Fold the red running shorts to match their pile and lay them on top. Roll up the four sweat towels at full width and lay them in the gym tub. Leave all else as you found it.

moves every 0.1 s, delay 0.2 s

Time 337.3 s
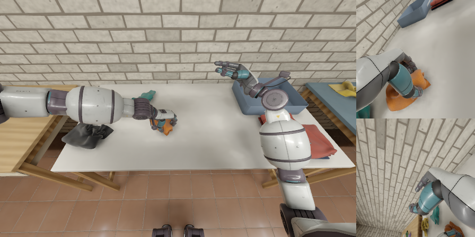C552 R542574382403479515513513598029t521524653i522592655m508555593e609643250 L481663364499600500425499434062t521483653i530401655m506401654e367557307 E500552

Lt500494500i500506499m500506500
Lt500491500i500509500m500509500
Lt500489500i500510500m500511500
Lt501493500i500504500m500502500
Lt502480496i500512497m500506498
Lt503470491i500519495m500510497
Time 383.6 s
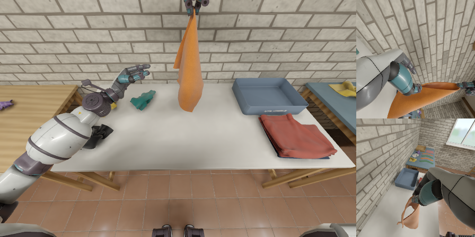C552 R510525382501592539600500497000t520550654i524568656m509556581e583470316 L461577380594471515513489401022t521472653i522412655m508446593e359614248 E500552

hold
hold
hold
hold
hold
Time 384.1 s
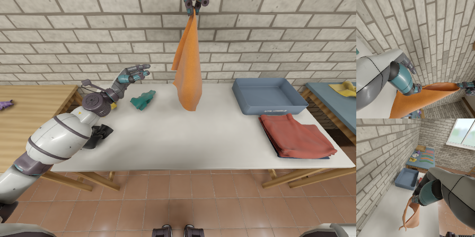C552 R510525382501592539600500497000t520550654i524568656m509556581e583470316 L461577380594471515513489401022t521472653i522412655m508446593e359614248 E500552

R500498500e497494497 L502500500501498499500
R500496500e496490494 L505501500501497497500i500501500
R500493499e495488492 L510501500501497494500
R500493499e495489492 L515503501501497492500t500498500i500502500e531533498
R500490500e495487491 L522501503501496489500t500496499i500504499m500500499e544541499
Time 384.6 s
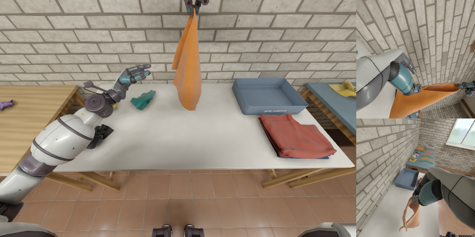C552 R510524382501592539600500497000t520550654i524568656m509556581e582468315 L463578380593468517515490402022t521472653i522412655m508446593e361617248 E500552

R500489500e494486490 L528501505501495487500t500499500i500502500m500499500
R501492500e495489492 L530504505501494487500t500498500i500503500m500499500
R500491500e495489492 L529502505502495487500t500502500i500499500m500500501
R500493500e496492494 L527501504503496487500t500499500i500501500
R500497499 L525503502503496488500t500494499i501506499m500500498
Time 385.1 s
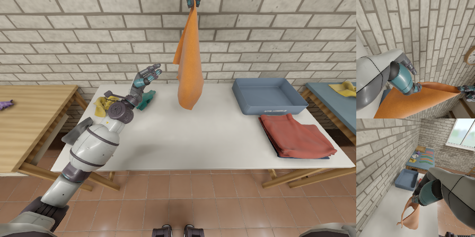C552 R510519382501592539600500497000t520550654i524568656m509556581e580460309 L477578383581447523521489403018t522469653i523415655m509445593e393642248 E500552

R501497500 L521501501502496490500t500499500i500501500m500500499
L516498501502497492500i500499500
L509500500m500500501
hold
L499499500500500499500
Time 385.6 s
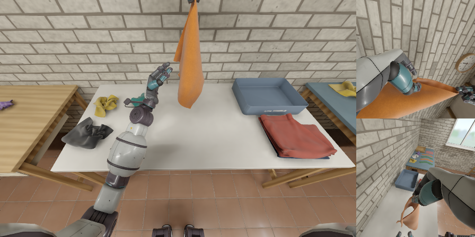C552 R510517382501592539600500497000t520550654i524568656m509556581e579459308 L486578384571434525524490403016t521468653i523416654m509446592e426655244 E500552

hold
hold
L501500500
hold
hold
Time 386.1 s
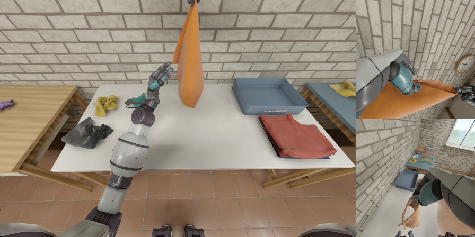C552 R510518382501592539600500497000t520550654i524568656m509556581e579459308 L486578384570433525524490403018t521469653i523416654m509445593e429656243 E500552

hold
hold
hold
hold
hold
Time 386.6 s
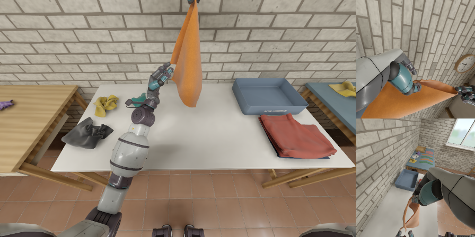C552 R510517382501592539600500497000t520550654i524568656m509556581e579459308 L486578384570433525524490403018t521469653i523416654m509445593e430656243 E500552

hold
hold
hold
hold
hold
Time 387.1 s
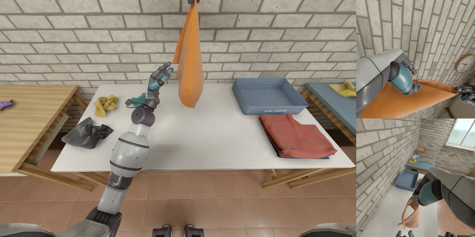C552 R510517382501592539600500497000t520550654i524568656m509556581e579459308 L486578384570433525524490403018t521469653i523416654m509445593e430656243 E500552

hold
hold
hold
hold
hold
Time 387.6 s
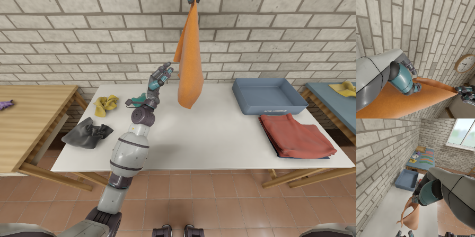C552 R510518382501592539600500497000t520550654i524568656m509556581e579459308 L486578384570433525524490403018t521469653i523416654m509445593e429656243 E500552

hold
hold
hold
hold
hold
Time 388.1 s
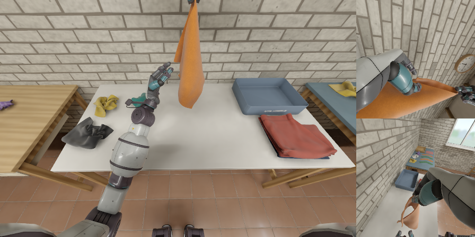C552 R510518382501592539600500497000t520550654i524568656m509556581e579459308 L486578384570433525524490403018t521469653i523416654m509445593e429656243 E500552

hold
hold
hold
hold
hold
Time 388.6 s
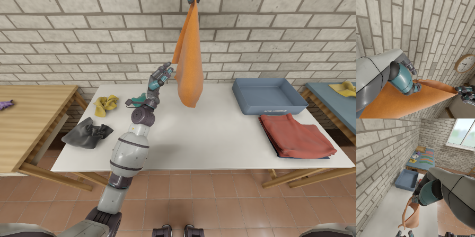C552 R510518382501592539600500497000t520550654i524568656m509556581e579459308 L486578384570433525524490403018t521469653i523416654m509445593e429656243 E500552

hold
hold
hold
hold
hold
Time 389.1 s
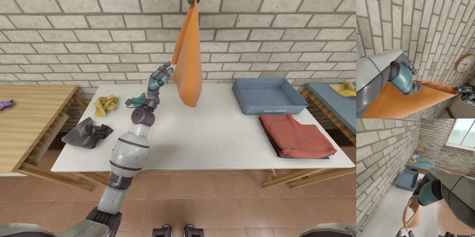C552 R510517382501592539600500497000t520550654i524568656m509556581e579459308 L486578384570433525524490403018t521469653i523416654m509445593e429656243 E500552

hold
hold
hold
hold
hold
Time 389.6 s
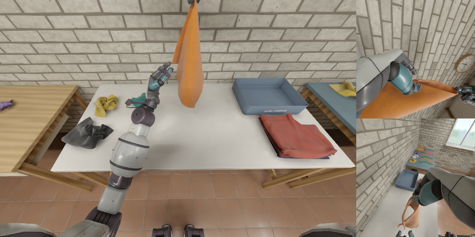C552 R510517382501592539600500497000t520550654i524568656m509556581e579459308 L486578384570433525524490403018t521469653i523416654m509445593e429656243 E500552

hold
hold
hold
hold
hold
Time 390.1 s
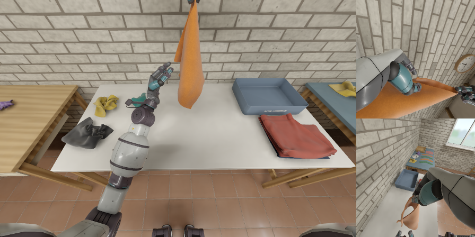C552 R510517382501592539600500497000t520550654i524568656m509556581e579459308 L486578384570433525524490403018t521469653i523416654m509445593e429656243 E500552

hold
L501500503
L503500506t500499500
L506500510t500497500i500502500
L509500512t500499500i499500500
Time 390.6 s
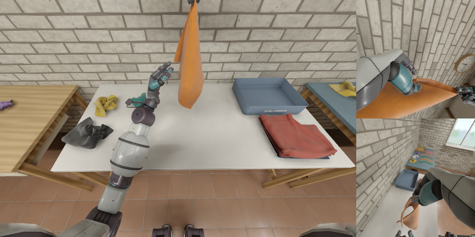C552 R510517382501592539600500497000t520550654i524568656m509556581e579459309 L487578385570433525524490403018t521469653i523416654m509445593e430656244 E500552

L511498512t500498500i500502500
L511496510t501494499i501506499m500500497
L511494507t500499500i500501500m500501500
L511493505t500502500m500500501
L509493504
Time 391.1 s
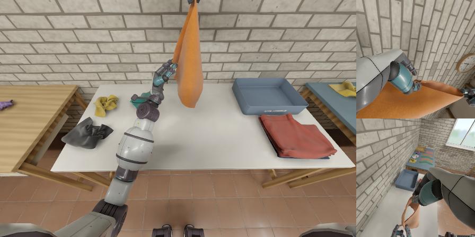C552 R510518382501592539600500497000t520550654i524568656m509556581e579459308 L492576391570433524524490403011t522464653i523420654m509445591e434655250 E500552

L507494502
L503497501i500499500
hold
hold
hold
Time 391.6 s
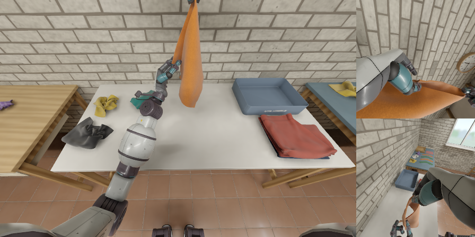C552 R510518382501592539600500497000t520550654i524568656m509556581e579459308 L495574392570433525524490404015t521467653i523417655m509446593e433654254 E500552

hold
hold
hold
hold
hold
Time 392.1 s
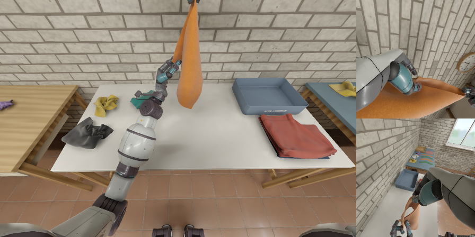C552 R510518382501592539600500497000t520550654i524568656m509556581e579459308 L495574392570433525524490403016t521467653i523417655m509445593e433654254 E500552

hold
hold
hold
hold
hold
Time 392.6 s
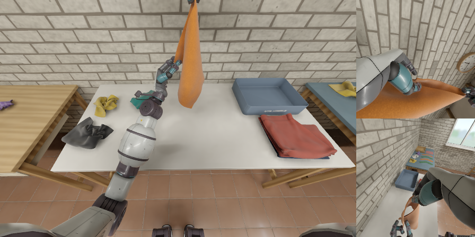C552 R510517382501592539600500497000t520550654i524568656m509556581e579459308 L495574392570433525524490403016t521467653i523417655m509445593e433653254 E500552

hold
hold
hold
hold
hold
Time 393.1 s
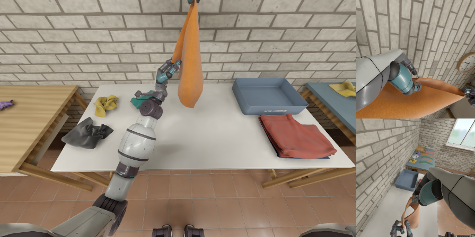C552 R510517382501592539600500497000t520550654i524568656m509556581e579459308 L495574392570433525524490403016t521467653i523417655m509445593e433653254 E500552

hold
hold
hold
hold
hold
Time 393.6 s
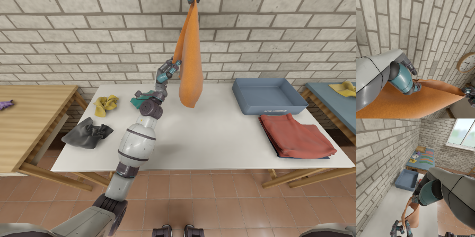C552 R510518382501592539600500497000t520550654i524568656m509556581e579459308 L495574392570433525524490403016t521467653i523417655m509445593e433654254 E500552

hold
hold
hold
hold
hold
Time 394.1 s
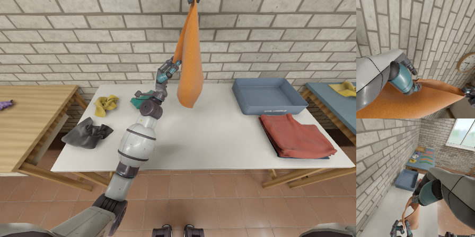C552 R510517382501592539600500497000t520550654i524568656m509556581e579459308 L495574392570433525524490403016t521467653i523417655m509445593e433654254 E500552

hold
hold
hold
hold
hold
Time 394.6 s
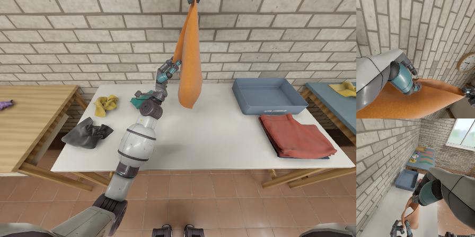C552 R510518382501592539600500497000t520550654i524568656m509556581e579459308 L495574392570433525524490403016t521467653i523417655m509445593e433654254 E500552

hold
hold
hold
hold
hold
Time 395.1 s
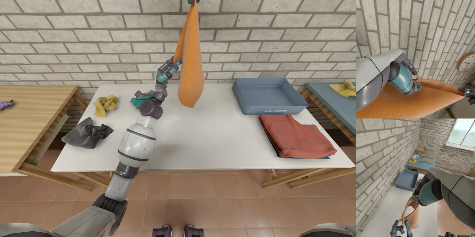C552 R510517382501592539600500497000t520550654i524568656m509556581e579459308 L495574392570433525524490403016t521467653i523417655m509445593e433654254 E500552

hold
hold
hold
hold
hold
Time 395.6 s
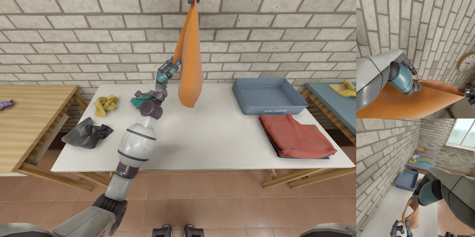C552 R510518382501592539600500497000t520550654i524568656m509556581e579459308 L495574392570433525524490403016t521467653i523417655m509445593e433654254 E500552

hold
hold
hold
hold
hold
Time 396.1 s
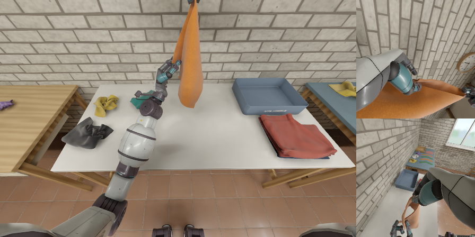C552 R510517382501592539600500497000t520550654i524568656m509556581e579459308 L495574392570433525524490403016t521467653i523417655m509445593e433654254 E500552

hold
hold
hold
hold
hold
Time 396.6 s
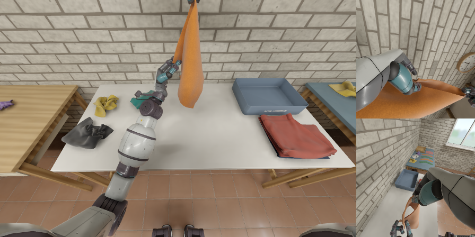C552 R510517382501592539600500497000t520550654i524568656m509556581e579459308 L495574392570433525524490403016t521467653i523417655m509445593e433654254 E500552

hold
hold
hold
hold
hold
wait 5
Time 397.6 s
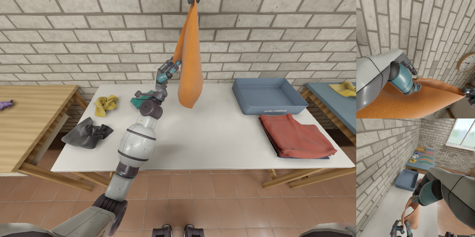C552 R510517382501592539600500497000t520550654i524568656m509556581e579459308 L495574392570433525524490403016t521467653i523417655m509445593e433654254 E500552

hold
hold
hold
hold
hold
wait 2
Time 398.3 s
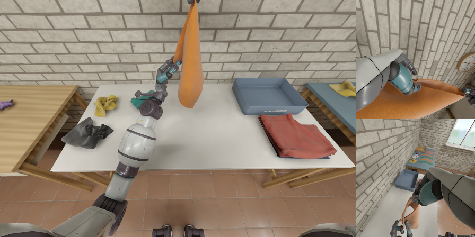C552 R510518382501592539600500497000t520550654i524568656m509556581e579459308 L495574392570433525524490403016t521467653i523417655m509445593e433654254 E500552

hold
hold
hold
hold
hold
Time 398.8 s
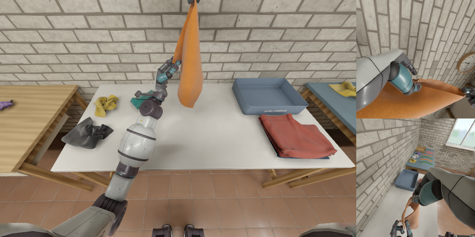C552 R510517382501592539600500497000t520550654i524568656m509556581e579459308 L495574392570433525524490403016t521467653i523417655m509445593e433654254 E500552

hold
hold
hold
hold
hold
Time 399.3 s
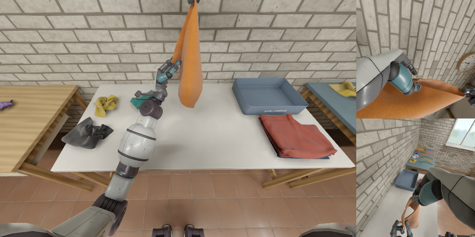C552 R510518382501592539600500497000t520550654i524568656m509556581e579459308 L495574392570433525524490403016t521467653i523417655m509445593e433654254 E500552

L499500500
L497499499t500496499i500504499m500500499
L495499498t500500501i500500501m499500500
L494499498t500498500i500502500m500501500
L494499498t501489498i502511498m500500498
L494498498t500498500i500502500m500500501
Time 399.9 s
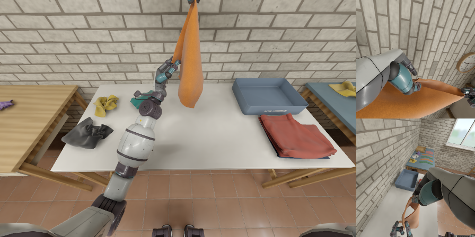C552 R510518382501592539600500497000t520550654i524568656m509556581e579459308 L494573392570433525524490404013t522465653i523419654m508445592e431653254 E500552

L495499498t500497499i500503499m500500499
L497499499t499505501i499495501m500500501
L498500500
Lm500500501
hold
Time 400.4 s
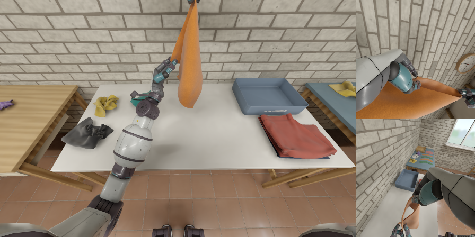C552 R510518382501592539600500497000t520550654i524568656m509556581e579459308 L491573391570433525524490403007t522462652i524423654m508446592e429653253 E500552

hold
hold
hold
hold
hold
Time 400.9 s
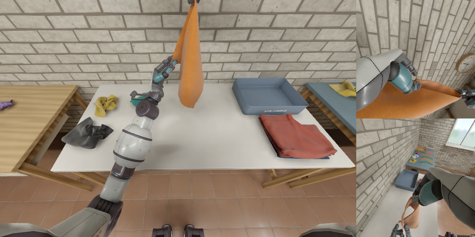C552 R510518382501592539600500497000t520550654i524568656m509556581e579459308 L491573391570433525524490403011t521464653i523420655m508446593e429653253 E500552

hold
hold
hold
hold
hold
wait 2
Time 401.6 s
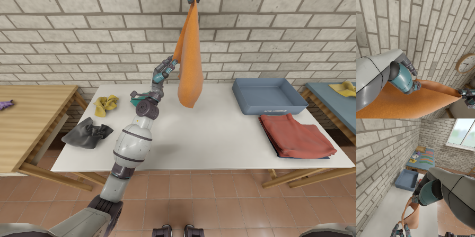C552 R510517382501592539600500497000t520550654i524568656m509556581e579459308 L491573391570433525524490403011t521464653i523420655m508446593e429653253 E500552

hold
hold
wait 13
L501499499i500499500
L502499498t500497500i500503500m500500499
L502499498t500499500i500500501m500499500
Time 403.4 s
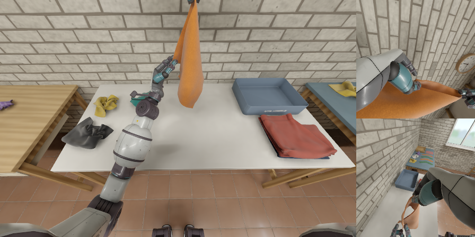C552 R510518382501592539600500497000t520550654i524568656m509556581e579459308 L491573391570433525524490403011t521464653i523420655m508446593e429653253 E500552

L502499498t500496500i500503500m500499500
Lt500496500i500504500m500500501
hold
Lt500499500m500501499
Lt500496499i501506498m500501496
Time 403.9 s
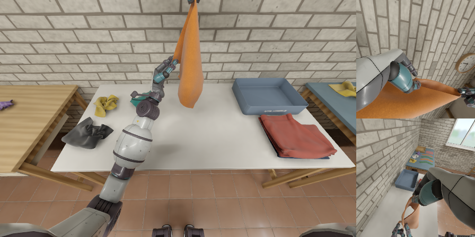C552 R510517382501592539600500497000t520550654i524568656m509556581e579459308 L492572390570433525524490404005t521460653i524424655m509445593e428653253 E500552

Lt500499500i501503500m500500499
Lt500497501i501503501m500500501
Lt500498501i500501501
Lt500496500i500505500
Lt500495500i500506500
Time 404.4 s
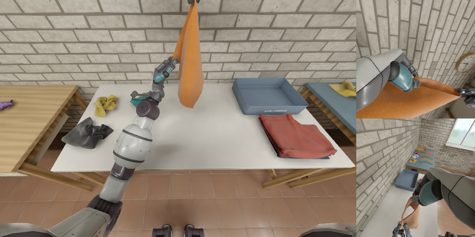C552 R510517382501592539600500497000t520550654i524568656m509556581e579459308 L492572390570433525524490403000t522458653i525428655m509446592e428653253 E500552

Lt500495500
Lt500495500i501507499
Lt500493499i501507498
Lt500496499i501504499
Lt500492498i501508498m500500499
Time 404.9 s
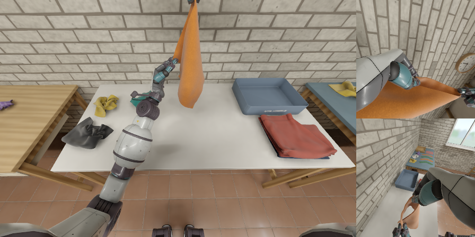C552 R510517382501592539600500497000t520550654i524568656m509556581e579459308 L492572390570433525524490403000t522454654i524432656m509446593e428653253 E500552

Lt501491497i502511497m500501496
hold
Lt501489497m500500496
Lt500489497m500500496
Li501510497m500500496
Lm500500496
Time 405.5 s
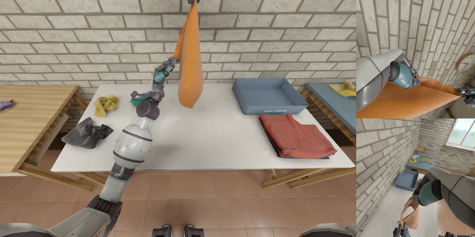C552 R510517382501592539600500497000t520550654i524568656m509556581e579459308 L492572390570433525524490403000t522454654i525433656m509446588e428653253 E500552

Lm500500496
Lm500499497
Lm500499498
Lm500499498
R500501500 L500499499m500499499
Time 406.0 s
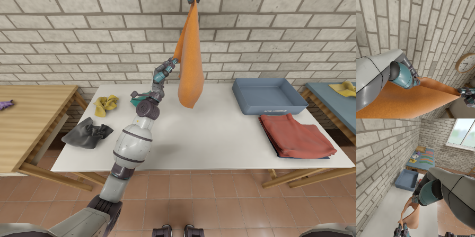C552 R510517382501592539600500497000t520550654i524568656m509556581e579459308 L492572390570433525524490403000t522454654i525433656m509446582e428653253 E500552

R500502500 L500497498
R501503501500499500500 L499496497500500501500
R502503500501498500500 L498497498
R502504499501497500500 L497499499499500501500e489496502
R502504499502496500500 L498499499499501502500e486496502
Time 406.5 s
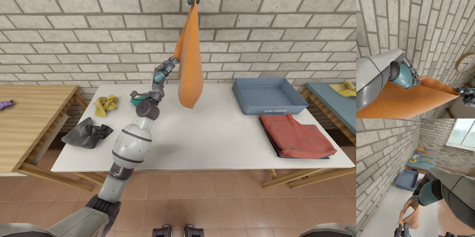C552 R510518382501592539600500498000t520550654i524568656m509556581e580459309 L492571389570433525524490403000t522454654i525433656m509445581e425652253 E500552

R503505499503495500500 L497499499500501503500e482494504
R504506499503494500500 L495500499e477493504
R504506499503493500500 L494500499500500502500e475491505
R504506499503493501500 L495500499499500504500e472490505
R505507499504492501500 L495499498499501504500e470488506
